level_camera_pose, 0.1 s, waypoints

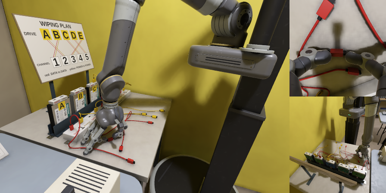R -126 440 524, -5 100 7, -83 0 -55, 23, tips 0 -23 158, 30 109 169, 0 23 160, -30 106 171. Base. Camera 454, 3 39 92, 100 -8 0
R469610381495600507417500445023t500500500i500500500m500500500r500500500 B500500500

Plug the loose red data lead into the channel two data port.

R471610379493600506436500423009t500502499i500492505m500495498r500493504
